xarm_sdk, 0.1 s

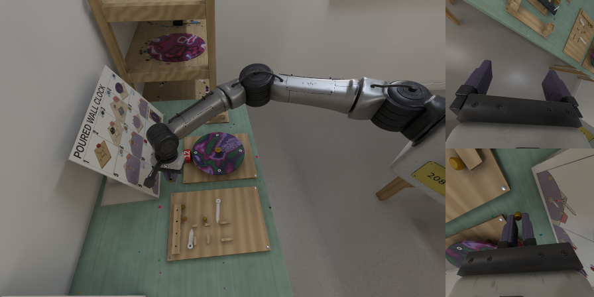R 550 -605 35, 7 6 -100, 66 -76 0, 12. L 467 191 274, 43 -39 -81, -35 -90 25, 94. Base. Camera 659 -209 659, -40 -47 -79, -76 64 1
right.set_servo_cartesian([549.8, -605.1, 35.3, 179.9, -5.0, 41.0])
right.set_gripper_position(104)
left.set_servo_cartesian([467.0, 190.9, 274.3, 162.8, -32.0, -12.0])
left.set_gripper_position(850)
base.move(0.0, 0.0, 0.0)

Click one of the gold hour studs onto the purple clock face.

right.set_servo_cartesian([519.1, -589.3, 50.2, 180.2, -5.4, 43.8])
right.set_gripper_position(0)
left.set_servo_cartesian([466.5, 190.9, 274.1, 162.8, -32.0, -12.0])
base.move(0.0, 0.2, 0.0)
